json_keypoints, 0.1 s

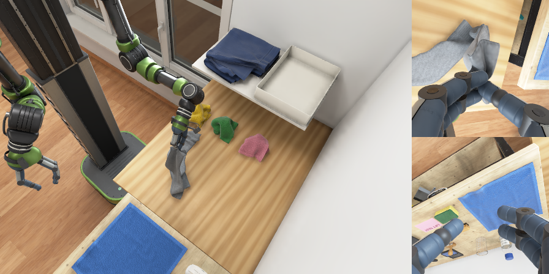R 376 -362 401, 41 -11 -91, 33 94 4, 37, tips 0 -27 146, 12 27 146, -12 27 146. L 549 78 260, 14 -37 -92, 16 -91 39, 0, tips 0 6 144, 12 -1 146, -12 -4 146. Base. Camera 953 -297 1241, -30 43 -85, 77 64 5
{"right": {"points": [327.5, -349.0, 509.7, 366.6, -388.8, 399.6, 385.7, -335.0, 401.8], "thumb": [0.0, -27.5, 145.6], "index": [11.5, 26.7, 146.1], "middle": [-11.5, 26.7, 146.3]}, "left": {"points": [532.8, 122.1, 370.3, 550.7, 69.0, 263.7, 547.6, 87.2, 256.0], "thumb": [0.0, 6.3, 144.4], "index": [11.5, -0.7, 146.4], "middle": [-11.5, -4.1, 146.3]}, "base": [0.0, 0.0, 0.000]}

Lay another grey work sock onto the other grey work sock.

{"right": {"points": [327.4, -348.9, 509.7, 366.5, -388.8, 399.7, 385.6, -335.0, 401.8], "thumb": [0.0, -27.7, 145.5], "index": [11.5, 26.9, 146.1], "middle": [-11.5, 26.6, 146.2]}, "left": {"points": [523.6, 142.0, 347.9, 540.4, 89.3, 241.0, 537.1, 108.0, 233.2], "thumb": [0.0, -22.5, 125.3], "index": [11.5, 22.9, 131.8], "middle": [-11.5, 18.7, 133.3]}, "base": [-0.1, 0.2, 0.000]}
